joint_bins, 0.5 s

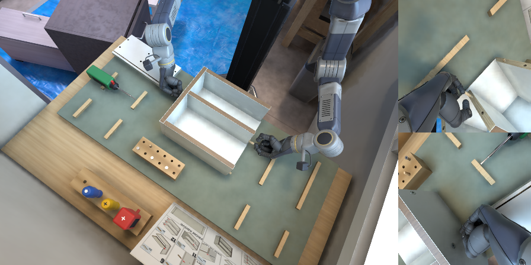R joints 60 26 -81 94 44 -77 100, 446 -65 71, 0 87 -50, 33 -47 -82, 0, tips 21 44 80, 17 48 124, 6 43 74, -10 40 67, -22 39 60. L joints 72 24 -54 78 60 -94 65, 436 251 70, 3 -97 -23, -26 -23 94, 6, tips 18 -32 107, 18 -62 108, 6 -43 74, -10 -40 66, -22 -39 60. Torso joints 682. Base. Camera 800 183 840, -33 -14 -93, -55 83 7

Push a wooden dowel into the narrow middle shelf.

128 128 128 128 128 128 128 0 128 128 128 128 128 128 128 128 128 128 128 128 128 128 128 131 129 121 130 130 131 132 16 128 128 128 128 128 128 128 128 128 128 128 128 128 128 128 128 128 128 128
